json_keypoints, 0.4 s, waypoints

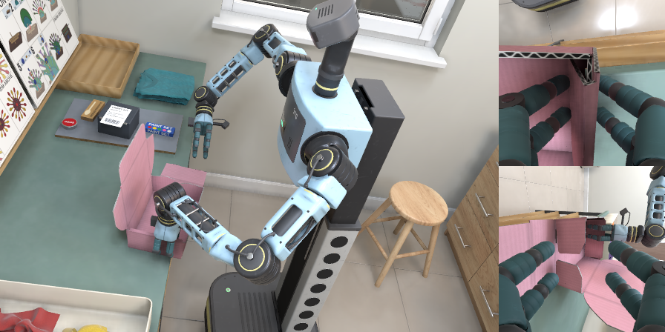R 321 -227 913, 9 94 -33, 3 32 95, 50, tips 19 -33 131, 19 33 131, -19 33 131, -19 -33 131. L 431 127 828, -2 -7 -100, 27 96 -8, 23, tips 19 20 131, 19 -19 131, -19 -18 130, -19 20 130. Base. Camera 505 1050 1960, -21 -74 -64, -98 12 18
{"right": {"points": [311.0, -339.9, 952.3, 320.4, -238.3, 880.1, 322.5, -215.6, 946.4], "thumb": [18.6, -33.3, 130.9], "index": [18.6, 33.1, 131.3], "middle": [-18.6, 33.0, 131.2], "ring": [-18.6, -33.1, 131.3]}, "left": {"points": [433.8, 135.9, 947.4, 436.9, 147.4, 826.1, 425.3, 106.4, 829.5], "thumb": [18.6, 20.1, 130.6], "index": [18.6, -18.9, 130.8], "middle": [-18.6, -18.5, 130.2], "ring": [-18.6, 20.4, 130.5]}, "base": [0.0, 0.0, 0.000]}

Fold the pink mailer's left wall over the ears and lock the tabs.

{"right": {"points": [262.5, -383.1, 908.5, 281.9, -278.3, 843.0, 285.0, -260.1, 911.1], "thumb": [18.6, -33.4, 131.3], "index": [18.6, 33.3, 131.3], "middle": [-18.6, 33.2, 131.6], "ring": [-18.6, -33.2, 131.5]}, "left": {"points": [431.9, 125.4, 947.4, 438.7, 150.9, 827.3, 424.1, 99.4, 827.5], "thumb": [18.6, 24.1, 130.7], "index": [18.6, -25.4, 130.8], "middle": [-18.6, -26.5, 130.8], "ring": [-18.6, 25.0, 130.5]}, "base": [-0.3, 0.2, 0.000]}
